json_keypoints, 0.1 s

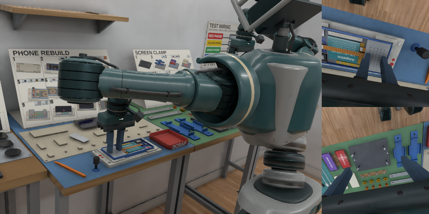R 312 -272 270, 0 0 -100, 0 100 0, 110. L 346 296 31, 0 0 -100, 0 100 0, 23. Base. Camera -346 793 460, 68 -67 -31, -67 -73 11
{"right": {"points": [312.4, -272.4, 389.8, 312.3, -337.4, 269.8, 312.3, -207.4, 269.8]}, "left": {"points": [346.1, 295.5, 151.0, 345.9, 317.7, 31.1, 345.9, 274.4, 30.9]}, "base": [0.0, 0.0, 0.000]}

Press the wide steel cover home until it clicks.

{"right": {"points": [312.2, -272.3, 390.7, 312.1, -337.3, 270.7, 312.1, -207.3, 270.7]}, "left": {"points": [362.6, 298.7, 159.8, 362.0, 328.8, 40.0, 363.3, 270.4, 39.5]}, "base": [-0.1, 0.3, 0.000]}
